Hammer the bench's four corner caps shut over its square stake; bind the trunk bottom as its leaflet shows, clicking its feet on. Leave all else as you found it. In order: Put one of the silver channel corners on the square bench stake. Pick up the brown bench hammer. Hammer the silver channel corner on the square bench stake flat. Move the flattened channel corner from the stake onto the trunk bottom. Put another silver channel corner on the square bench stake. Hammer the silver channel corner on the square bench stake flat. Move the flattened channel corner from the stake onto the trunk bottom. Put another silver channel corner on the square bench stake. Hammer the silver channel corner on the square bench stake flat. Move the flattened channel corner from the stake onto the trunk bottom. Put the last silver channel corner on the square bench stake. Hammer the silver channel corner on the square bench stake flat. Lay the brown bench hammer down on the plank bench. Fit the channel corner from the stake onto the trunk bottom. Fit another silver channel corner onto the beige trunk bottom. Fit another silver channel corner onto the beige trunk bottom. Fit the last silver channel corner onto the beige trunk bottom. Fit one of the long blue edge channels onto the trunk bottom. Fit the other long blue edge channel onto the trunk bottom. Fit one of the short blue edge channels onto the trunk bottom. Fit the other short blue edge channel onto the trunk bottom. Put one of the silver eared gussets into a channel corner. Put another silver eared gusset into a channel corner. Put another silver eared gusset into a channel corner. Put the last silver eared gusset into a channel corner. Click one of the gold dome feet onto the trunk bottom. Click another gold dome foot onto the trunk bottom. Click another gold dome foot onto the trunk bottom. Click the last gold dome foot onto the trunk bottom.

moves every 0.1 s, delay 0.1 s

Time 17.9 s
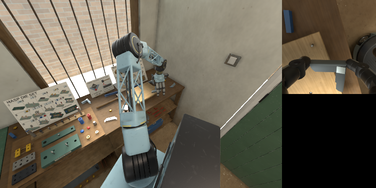C542 R536673463500600501524501403071t500450676i530596676m500545678r470596676e481543380 E439542

R450500457499509500500
R451500458498510500500
R451499458499510500500
R451500458499509500500
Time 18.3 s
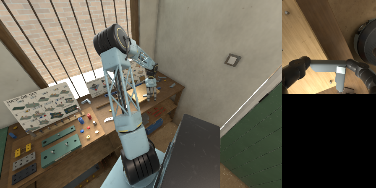C542 R516673446500600501510501401071t500450676i530596676m500545678r470596676e469534366 E439542

R451500457499508500500
R452500458499508500500
R451500458499508500500e481484463
R452502459499508500500e483486464
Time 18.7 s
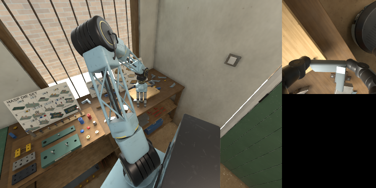C542 R498673430500600501500501400071t500450676i530596676m500545678r470596676e461528354 E439542

R452507459499507500500e483489467
R457515463499506500500
R467527471499505500500
R479534481
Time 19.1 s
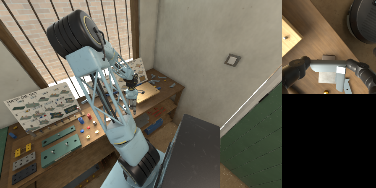C542 R480677414501600501490501401071t500450676i530596676m500545678r470596676e454523340 E439542

R490533492499501501500
R497523498
R501511500
hold
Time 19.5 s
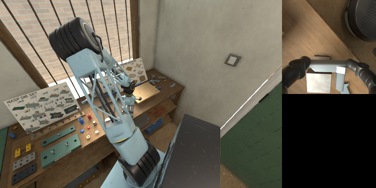C542 R476689410500600500488500401071t500450676i530596676m500545678r470596676e450528345 E439542

R500499500500500500500
hold
R500500500
R500500501
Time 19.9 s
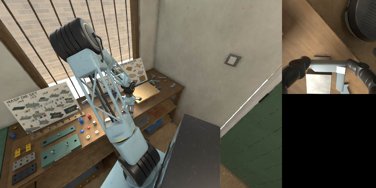C542 R476689410500600500488500401071t500450676i530596676m500545678r470596676e450528346 E439542

R498500504500501502500
R496500507500502502500
R496500507
R496500506499501501500
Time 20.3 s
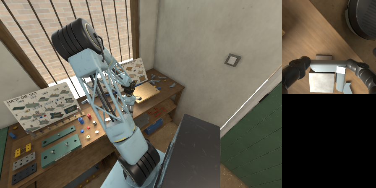C542 R475689412498600500486500401071t500450676i530596676m500545678r470596676e450528347 E439542

R495500505
R496499506
R495499507
R494500508
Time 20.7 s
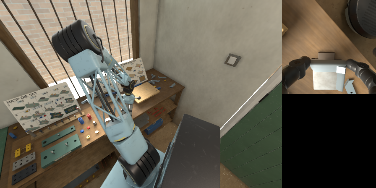C542 R473689414498600499486499401071t500451676i530596676m500545678r470596676e449530348 E439542

R494500508
R495499506
R497499503
Rt500505500m500492499
